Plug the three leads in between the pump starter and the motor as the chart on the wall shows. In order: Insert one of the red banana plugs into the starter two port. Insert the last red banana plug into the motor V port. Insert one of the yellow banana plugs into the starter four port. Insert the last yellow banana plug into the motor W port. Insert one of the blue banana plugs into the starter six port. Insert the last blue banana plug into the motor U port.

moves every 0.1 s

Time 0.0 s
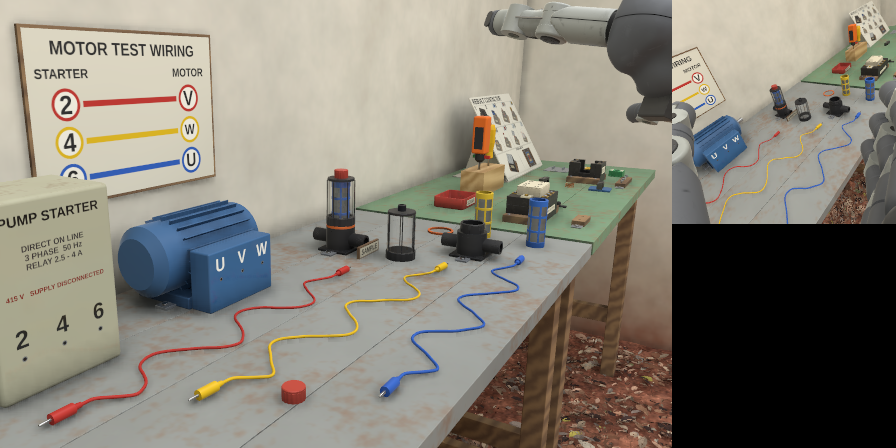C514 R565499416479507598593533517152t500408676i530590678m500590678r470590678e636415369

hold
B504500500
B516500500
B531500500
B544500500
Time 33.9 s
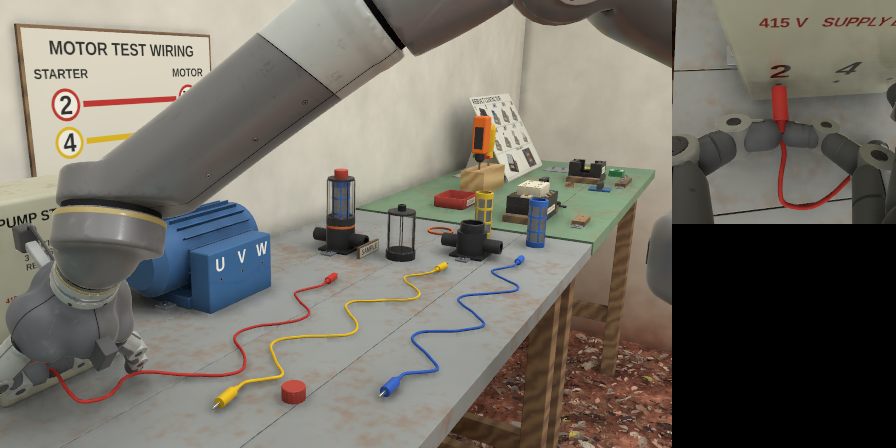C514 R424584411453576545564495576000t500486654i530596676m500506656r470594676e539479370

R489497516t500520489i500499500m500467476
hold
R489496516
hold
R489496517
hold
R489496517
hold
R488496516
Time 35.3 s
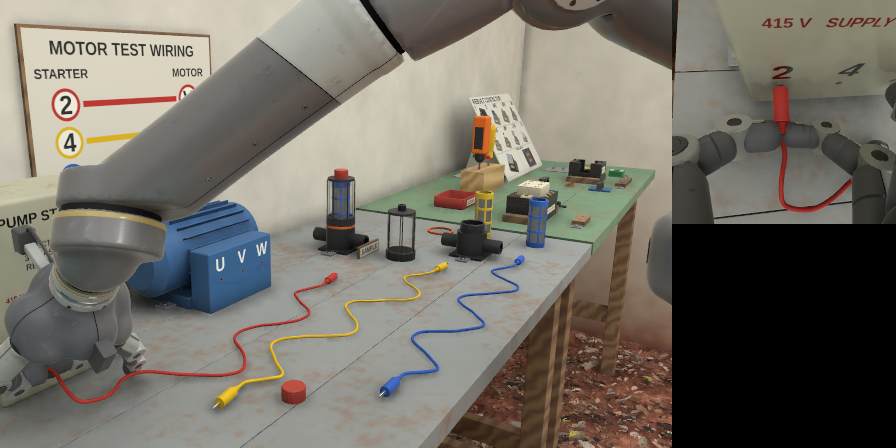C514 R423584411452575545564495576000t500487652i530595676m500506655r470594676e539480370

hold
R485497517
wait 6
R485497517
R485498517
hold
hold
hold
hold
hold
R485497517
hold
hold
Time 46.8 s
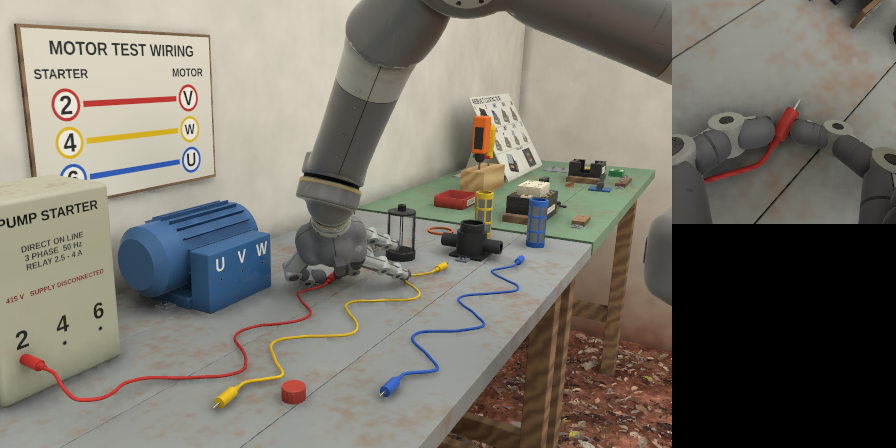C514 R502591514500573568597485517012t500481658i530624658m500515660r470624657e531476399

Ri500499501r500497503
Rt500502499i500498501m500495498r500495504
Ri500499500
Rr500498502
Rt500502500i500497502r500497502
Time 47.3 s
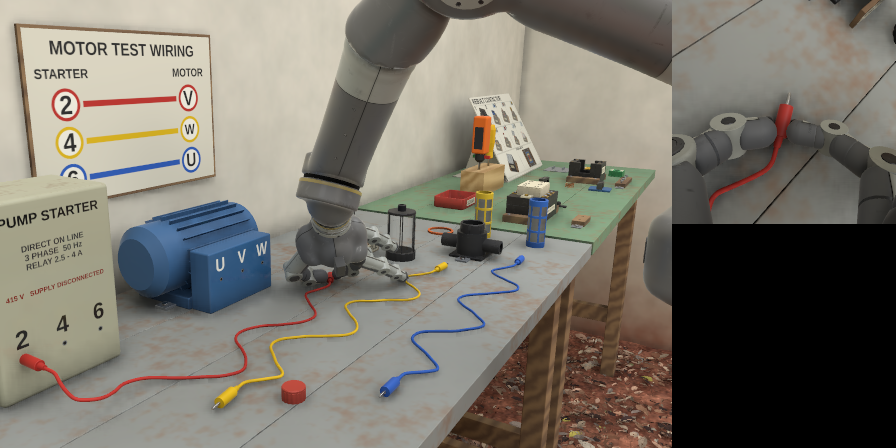C514 R503591514500573568597484516007t500482657i530620660m500512659r470620661e531476399

Rt500503499i500497503m500496499
Ri500497503r500498502
R501497500t500504499i500496503m500494498r500497502
R500492500i500496503m500493497r500496503
R500487500t500505498i500496503m500492496r500499500
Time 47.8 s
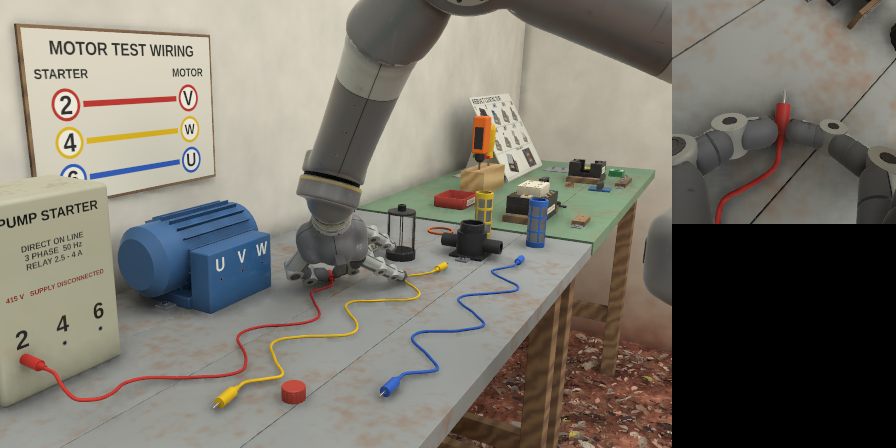C514 R503590514500573568597484516006t500483657i530615665m500512659r470613666e532475399

R500486500t500506497i500495504m500491496r500503498
R500491501t500507497i500492505r500504497
R500497501i500492505m500490495r500501499
Rt500508496i500493504m500488494r500498502
Rt500508496i500492505r500498501
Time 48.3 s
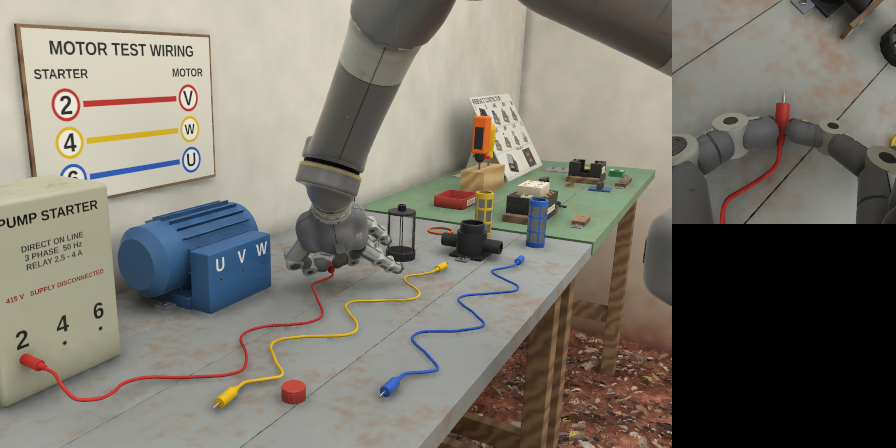C514 R503586514500573568597484516005t500483658i530606671m500512660r470610669e533472398

Ri500492504r500499501
Rr500497502
R500500499i500496502r500495503
Ri500496502m500487493r500497502
hold
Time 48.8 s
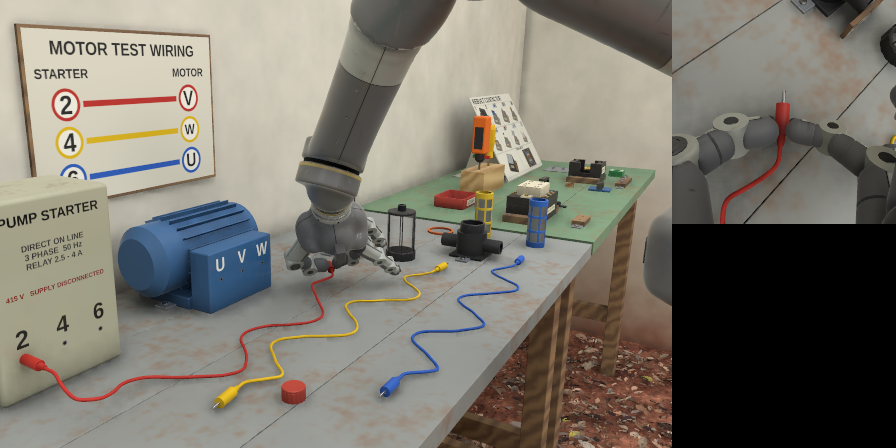C514 R503586514500573568597484516005t500483658i530597676m500512661r470606672e533472398

Rr500498501
Rr500499500
hold
R499496497500497501500t500511493m500483489r500498501
R497488493500494501500t500512493m500482488r500496502
R495482488499490501500t500513493m500481488r500495503
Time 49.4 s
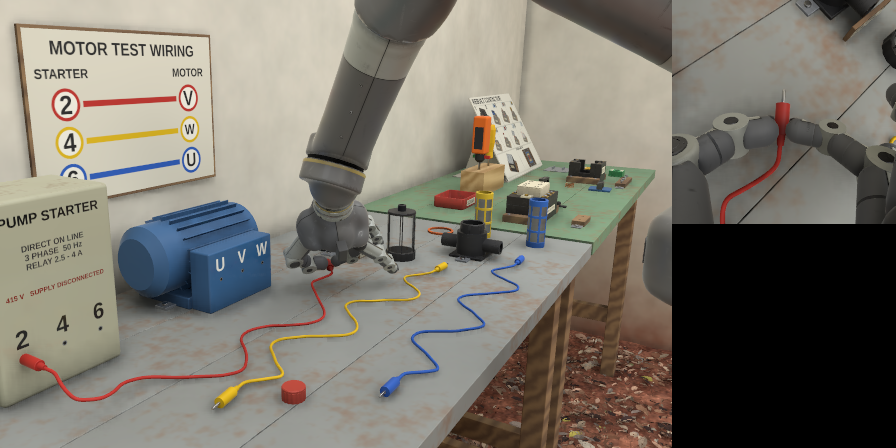C514 R502584513497573568597485521005t500483658i530595676m500512661r470603673e535469397

R493484483498486501500
R492487480498483501500t500514492m500479486r500497501
R491489478498482502500t500515490m500476484r500499500
R491491477498481502500t500516490i500501499
R491493478498481502500i500503498m500475483r500500499
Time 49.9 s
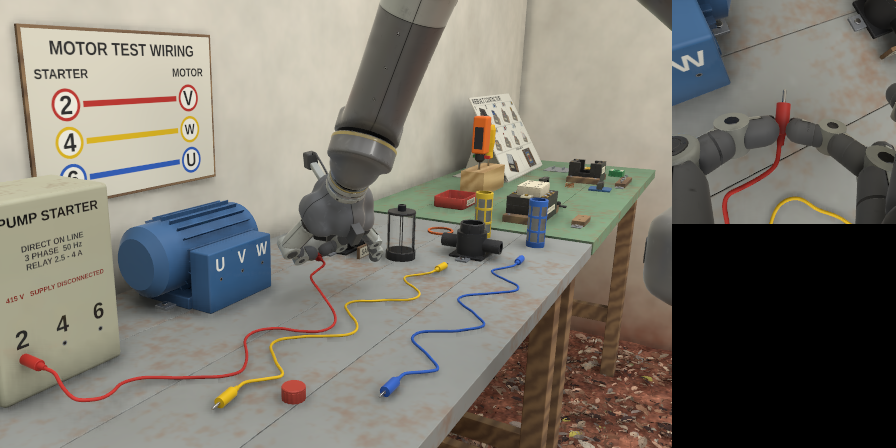C514 R496577502474575561586488550005t500484659i530595676m500512661r470599675e544453398

R490495478498482502500t500516489i500505498m500475482r500501499
R490496477498482502500t500517489i500506497m500474482r500503498
R489499476497481501500i500505498m500473481r500504498
R490501477497481501500t500518488i500503498m500473480
R489504479498484502500m500472480r500502499
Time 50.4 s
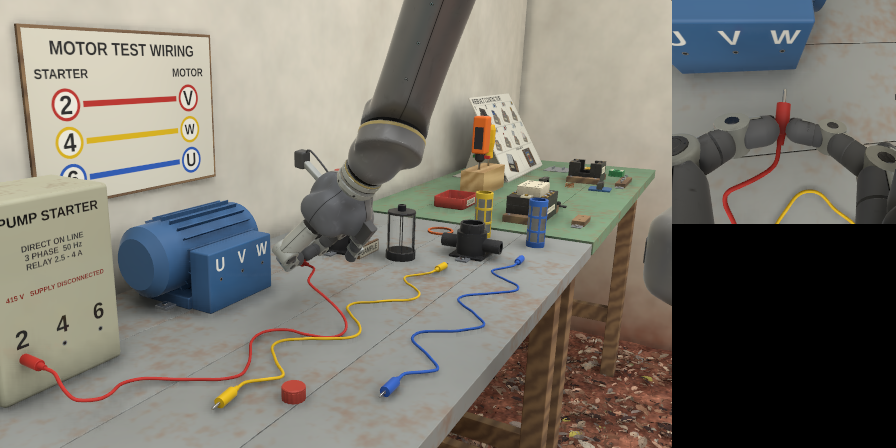C514 R490575488453576545563493578005t500484659i530602673m500512661r470602673e551443407

R488508481498489501500
R487510487499493501500t500519487m500471478e494506503
R489511495i500499501r500499501e491510500
R494509500t500517488i500495503m500473481r500495502e492509501
R497504501t500514491i500492504m500478486r500492504e496504502
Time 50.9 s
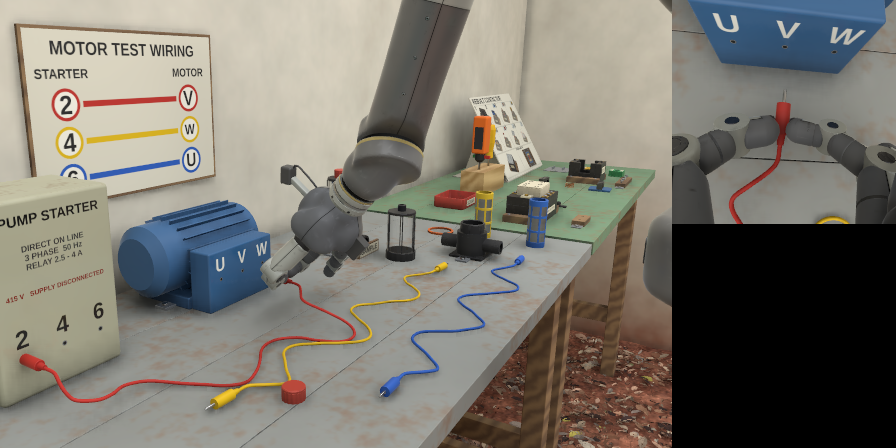C514 R484580483447575539553494584005t500484659i530601673m500512661r470601673e548446409

Rt500513492m500480487e499501501
hold
hold
R497500503
R493500505499499500500
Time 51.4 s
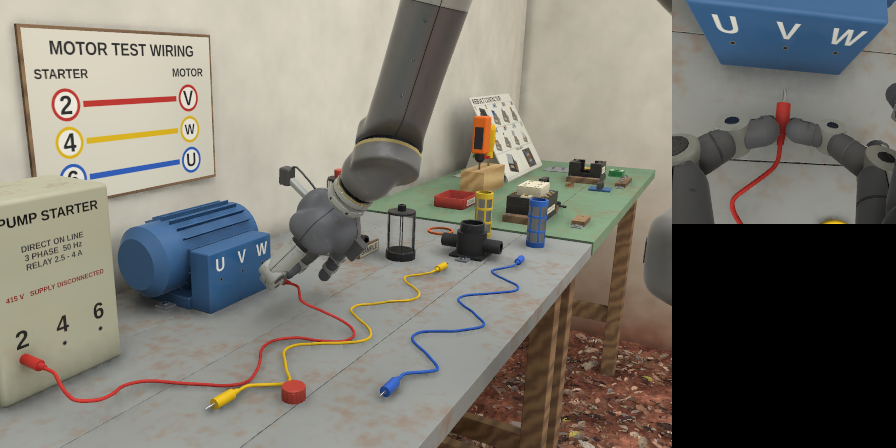C514 R483580483447575539553495584005t500484659i530595676m500512661r470595676e548446410

R491500506
R491500506500499499500
R491500504
R491500505500499500500
R491499506
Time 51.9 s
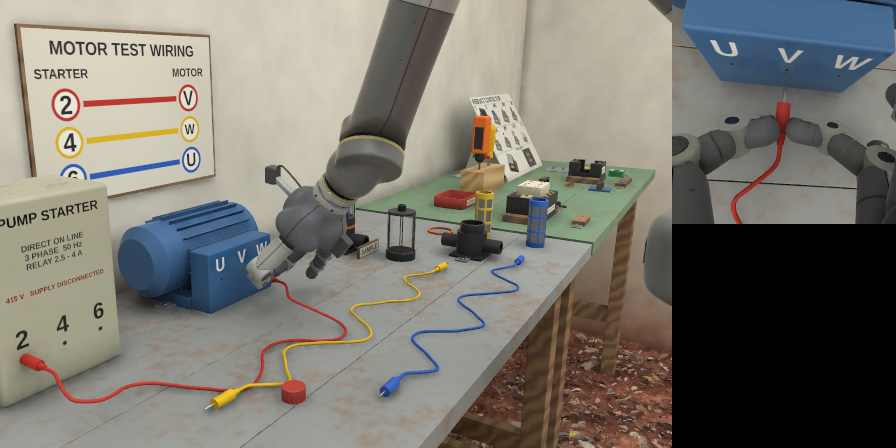C514 R478581486447576537552495585005t500484659i530595676m500512661r470594676e548447415

R492499505
R493499504
R496500503e498502502
R496500502e498502501
R496500502e499502502
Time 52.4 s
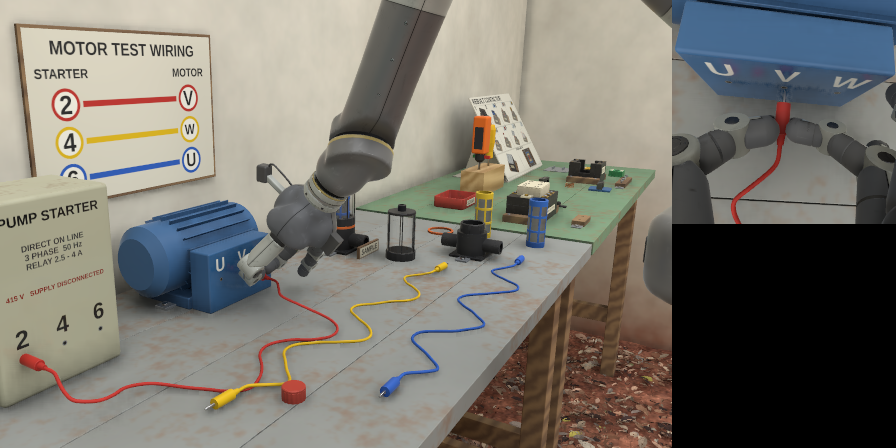C514 R475580489446576537552495586005t500484659i530595676m500512661r470594676e547448417

R497500502e500502502
R498500502e500501501
Rt500514491m500478486e499500502
R498500502t500516489m500475482
R497500502t500519487m500472479
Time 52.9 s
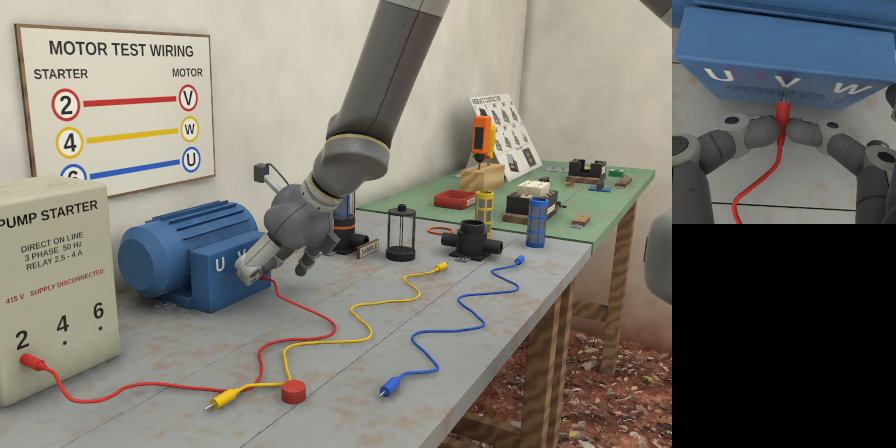C514 R474581489446576537551495586005t500484659i530595676m500512661r470594676e547448418

R496500502t500521485m500469476
R496499503t500523483m500466472
R495499504t500525481m500463469
hold
hold
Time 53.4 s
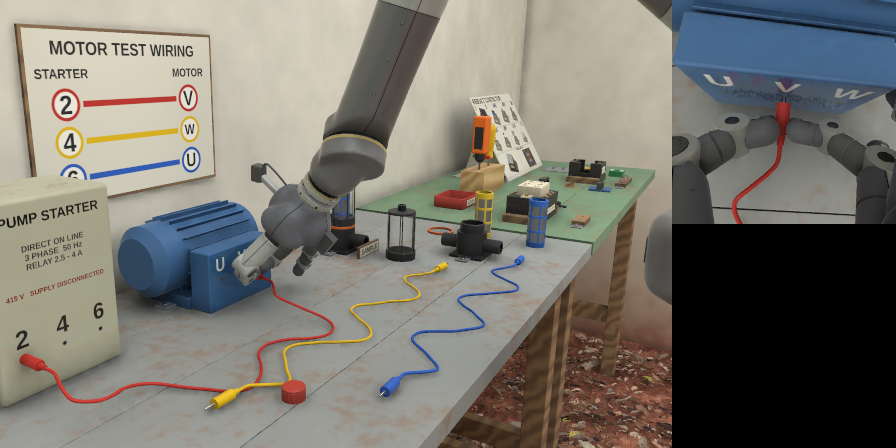C514 R473581490446576537551495586005t500484659i530595676m500512661r470594676e547448419

hold
R498500502t500520486m500470478
R499500502t500507496m500488494
R499500501t500499500m500501500
R500500501t500498500m500502500
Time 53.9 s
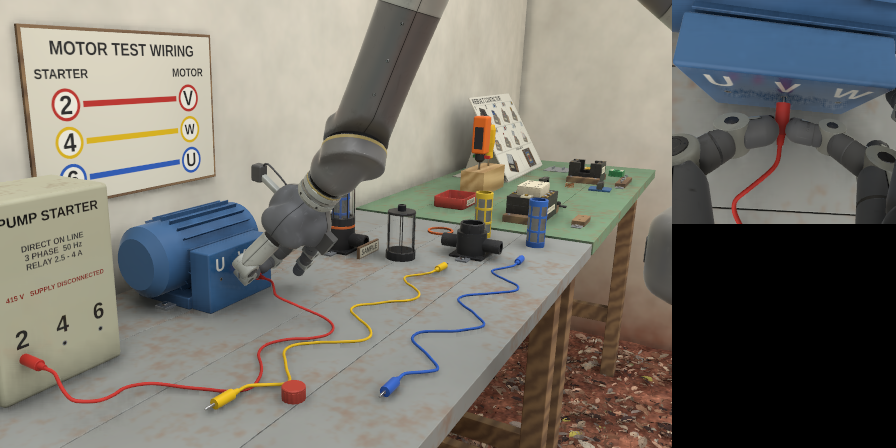C514 R473581490446576537551495586005t500483659i530595676m500512661r470594676e547448419

Rt500496500m500504500
R502500500t500495500m500505500
R507502496t500495500i500514492m500506500r500514492
R511504494t500507499i500530481m500494499r500530481e500501491
R508506495t500507499m500494499e497504493
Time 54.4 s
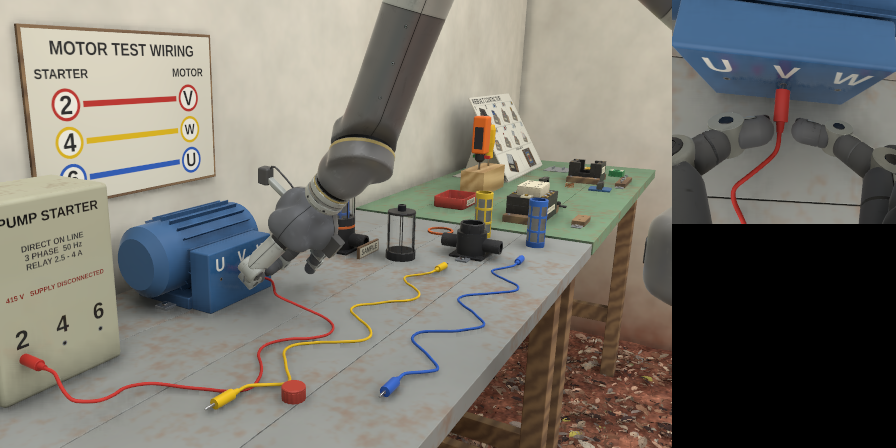C514 R476582488446576537551495586010t500481659i530614665m500514661r470614665e546448417

R503508498t500507499r500518487e495506497
R499506501t500505500m500495500e496505499
Rt500502498i500501499m500495497r500501499e498503500
R499500501t500502498i500498502m500494497r500498502
R498501502t500503498i500497503m500493496r500497503
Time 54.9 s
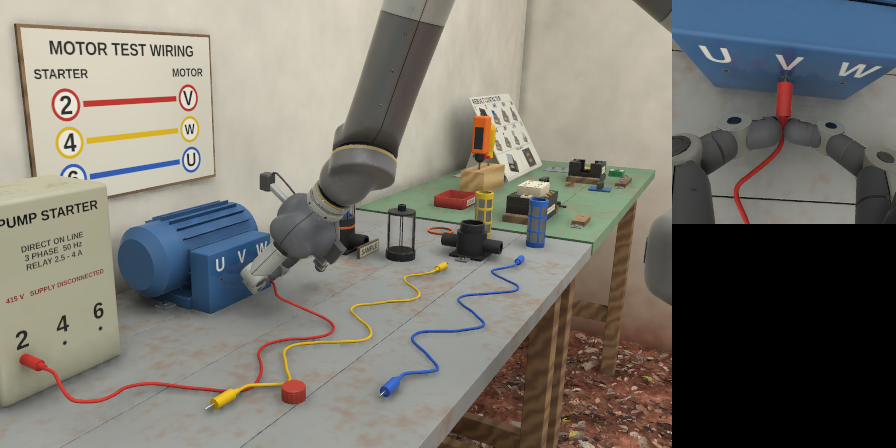C514 R476584488446576537551495586001t500486657i530624658m500510660r470623658e545450416

Rt500504498i500496503m500493496r500496503
Rm500492496
Rt500505498i500498502r500498502
Ri500495504m500491496r500495504
R498500501m500490495
R496500502t500506498i500497502r500497502
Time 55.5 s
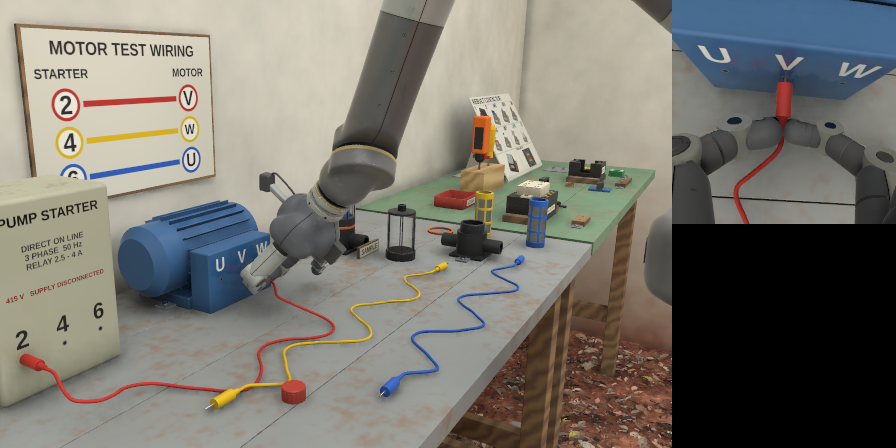C514 R476584488446576537551495586000t500486657i530617664m500509659r470617664e545450416

R494499504t500506497i500498501m500489494r500498501
R492498506i500498502m500488494r500498501
R489498507
R487498508t500507497i500497502m500487493r500498502
R486497509t500508497i500502498
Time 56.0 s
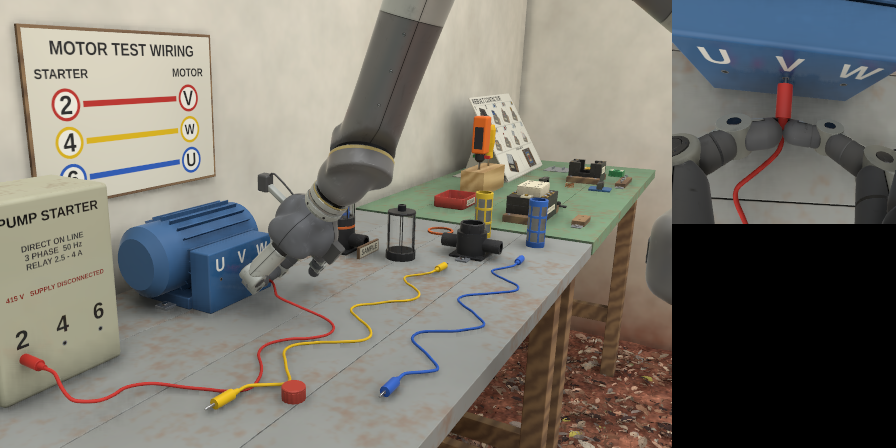C514 R476584488447576537551494586000t500486655i530614666m500509658r470614666e545451417

R485497509m500486493r500498502
R484496510t500509497i500499500r500499501
R484496510i500496503m500485492
R485497510t500510497i500495504m500484492r500501499
R487499510
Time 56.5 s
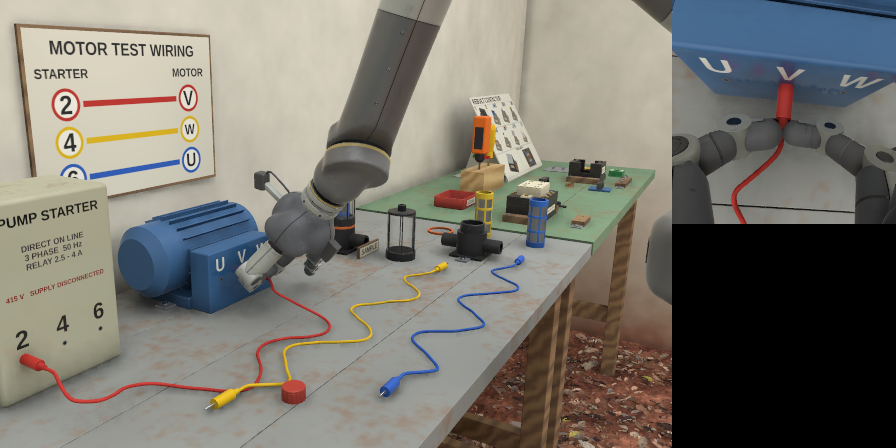C514 R474583489447576537551495586000t500486655i530612667m500509658r470613667e545450418

R486498510
Rt500511497m500482491r500498501
Rt500511496i500500499m500482490r500497502
hold
Rt500512495i500499500m500480489r500496502
Ri500497502
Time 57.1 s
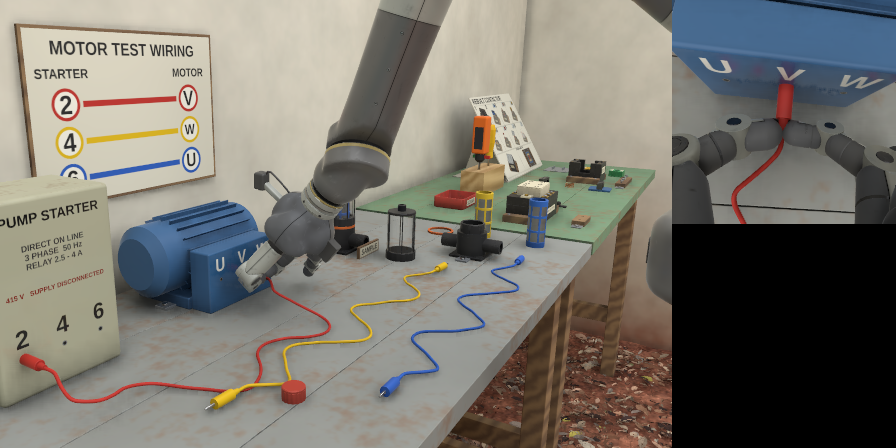C514 R474583489447576537551494586000t500486654i530610668m500509657r470610668e545450418

R488500508t500513495m500479488r500497502
R490501506
R492501505i500497502m500478487r500498501
R495501503
R497502502t500514494i500498501m500477486r500498501
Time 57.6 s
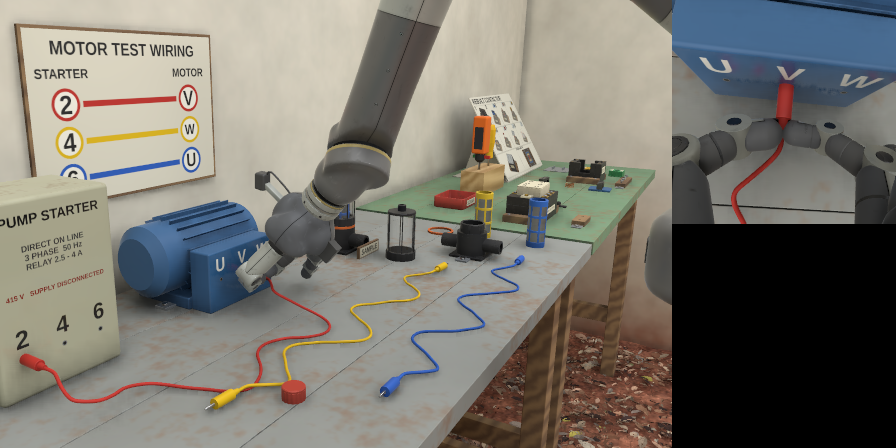C514 R474583489446576537551495586000t500487655i530606671m500509658r470606671e545450418

R499502501
R501502499t500515492i500498501m500476484r500498501
R503503498
R504503497t500515492i500498501m500475483r500498501
R504503497t500515491m500475482
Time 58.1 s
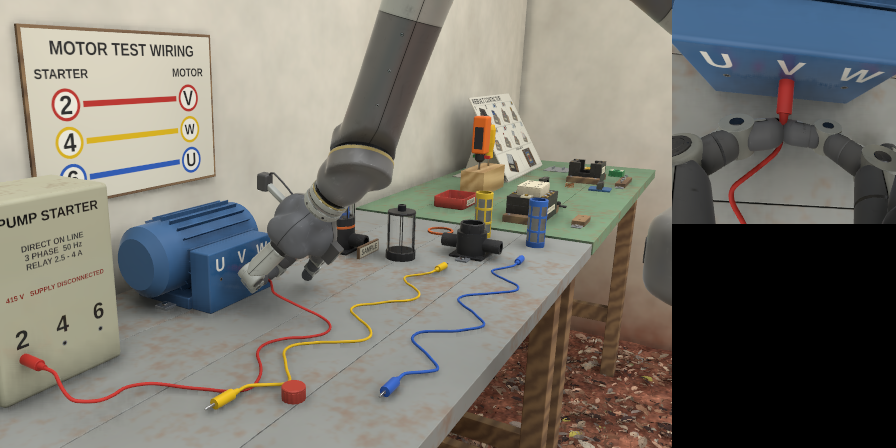C514 R475584488446576537551495586000t500488655i530604672m500507658r470603672e545450417

Rt500513493m500477485
Rt500511494m500480488
R503502498t500509495i500502499m500483490r500502499
Rt500507497i500504498m500486493r500504498
Rt500506497i500505497m500488493r500505497
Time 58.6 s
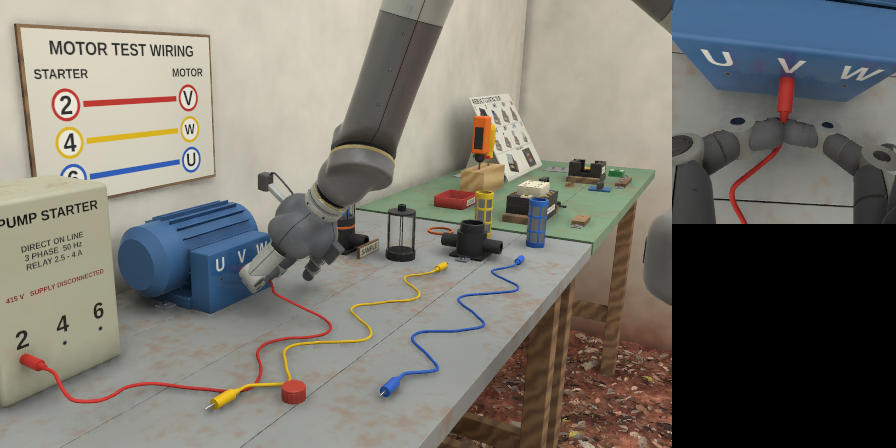C514 R475584488446576537551495586000t500489656i530604671m500507659r470604671e545450416

R501503499t500502499i500508495m500494496r500508495
R500503499t500494501i500513491m500505499r500513491
Rt500488502i500516488m500513501r500516488
R501502499t500488502i500513490m500514501
Rt500490501m500512502r500508494
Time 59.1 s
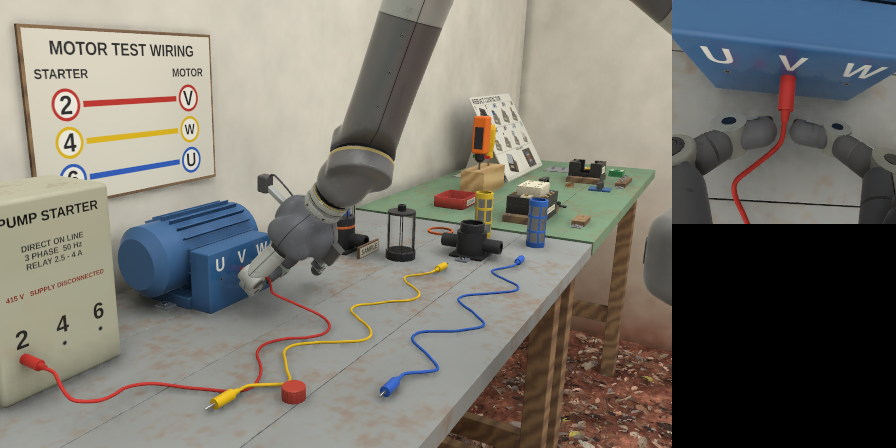C514 R475584488446576537551495586014t500480658i530622660m500517659r470621660e545450417

R500496500t500496500m500505500
R502487498t500499500m500501500
R505476496500499500500m500499500
R507467491500495500500
R507462486500491500500e533467506
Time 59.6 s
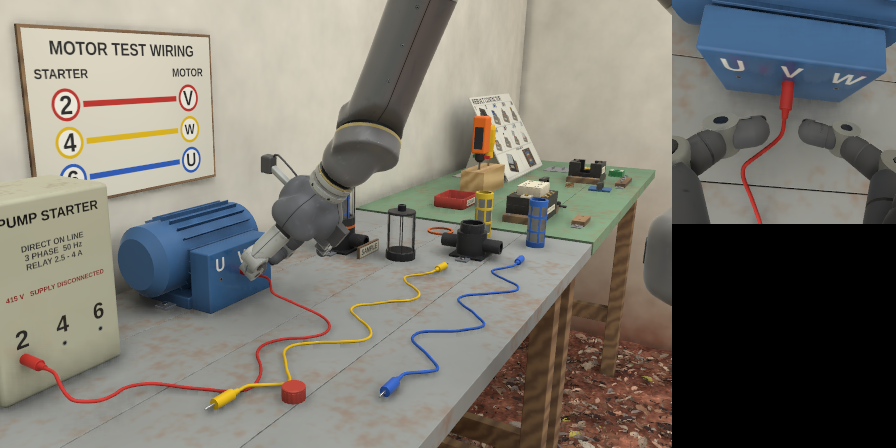C514 R477575485445576535549495587023t500476658i530625657m500522660r470625657e552442417

R505462479501486500500e536468507
R503466472502483500500
R502474466501482500500
R502481460501482500500
R502488457501482501500
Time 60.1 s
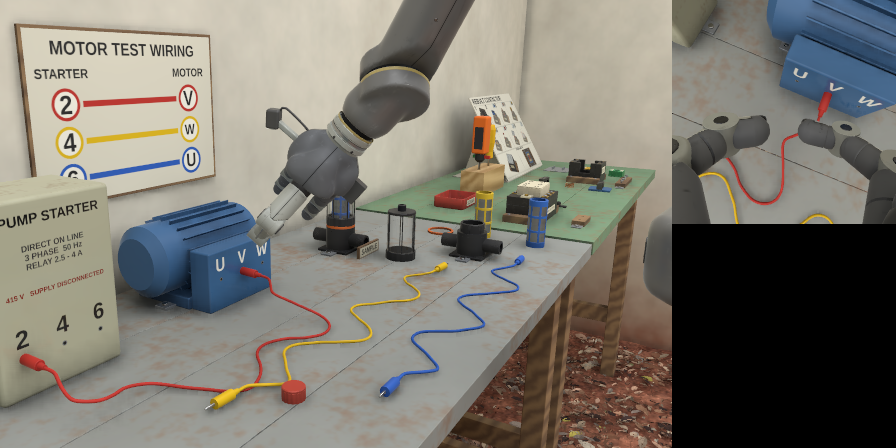C514 R479558469437575520521492597022t500476658i530625657m500522660r470625657e570428419

R502493455501482501500
R502497456501482500500
R502500455501482500500e506496495
R502504455501482500500e501499493
R502508455501482500500
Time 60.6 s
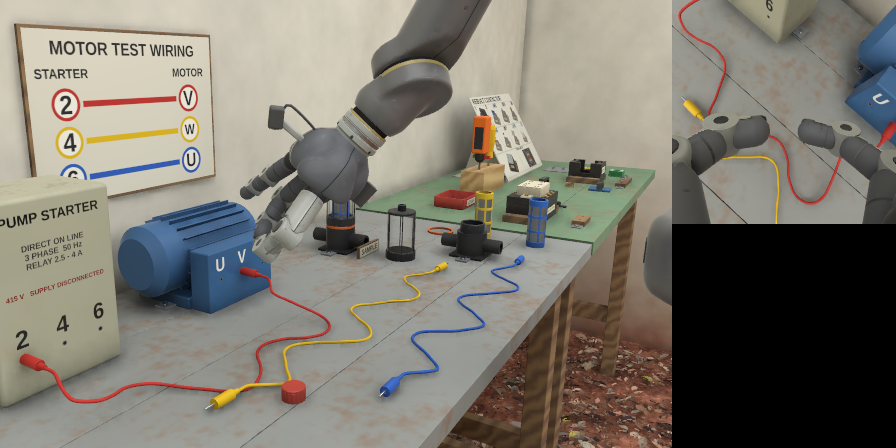C514 R479557443433574500487489598022t500476658i530625657m500522660r470625657e575425417

R501513458501482501500
R501518461501482501500
R502524464501483500500
R502527468501484500500
R501528475500485500500e474518497
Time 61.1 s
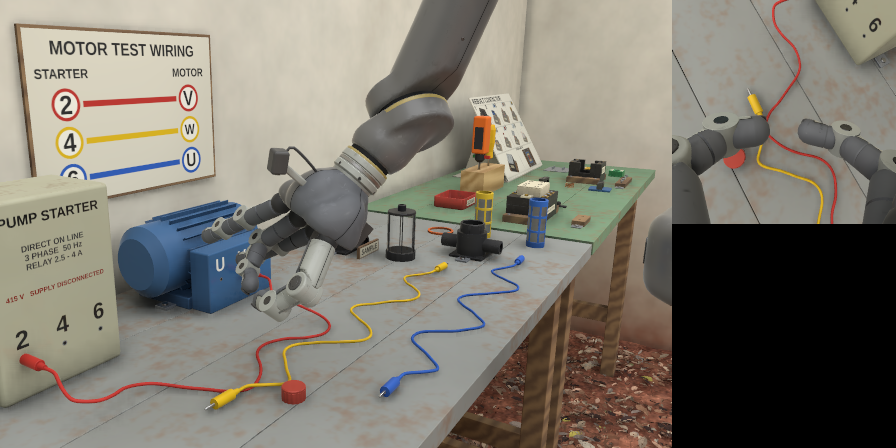C514 R479568422436574480456486588022t500476658i530625657m500522660r470625657e566430415

R500526481500488501500
R500522486500492501500
R501516490500496500500
R501508495
hold
